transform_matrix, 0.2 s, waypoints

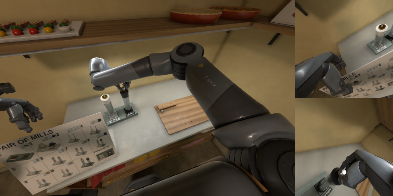R 630 -5 265, 2 1 -100, 53 -85 0, 17, tips 17 30 123, 25 65 125, 6 63 124, -14 43 56. L 434 356 337, -34 -8 -94, -90 -26 35, 59, tips 17 -9 124, 27 -85 125, 6 -85 125, -16 -85 121. Base. Head -16 47. Camera 127 -22 683, 66 -19 -73, -28 -96 0
right matrix: 0.847 0.531 0.015 0.630 0.531 -0.847 0.006 -0.005 0.016 0.003 -1.000 0.265; gripper: 0.017; thumb: 0.017 0.030 0.123; index: 0.025 0.065 0.125; middle: 0.006 0.063 0.124; ring: -0.014 0.043 0.056
left matrix: 0.274 -0.901 -0.337 0.434 -0.962 -0.260 -0.085 0.356 -0.011 0.348 -0.938 0.337; gripper: 0.059; thumb: 0.017 -0.009 0.124; index: 0.027 -0.085 0.125; middle: 0.006 -0.085 0.125; ring: -0.016 -0.085 0.121
base: 0.000 0.000 0.000
head: -0.280 0.820

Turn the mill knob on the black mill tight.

right matrix: 0.966 0.260 0.006 0.628 0.260 -0.966 0.001 -0.005 0.006 0.000 -1.000 0.265; gripper: 0.003; thumb: 0.017 0.033 0.122; index: 0.025 0.062 0.124; middle: 0.006 0.061 0.123; ring: -0.013 0.043 0.056
left matrix: 0.274 -0.901 -0.337 0.433 -0.962 -0.260 -0.086 0.356 -0.010 0.348 -0.938 0.337; gripper: 0.060
